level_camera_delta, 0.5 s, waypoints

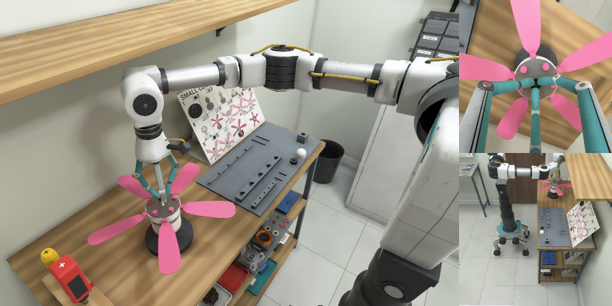R -181 561 534, 0 100 0, -65 0 -76, 9, tips 0 -9 199, 10 5 199, -10 6 199. Base. Camera 1544, 0 61 79, 100 0 0

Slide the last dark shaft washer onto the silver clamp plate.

R498503499500500501491t500504499i494497498m507496498 B500500500
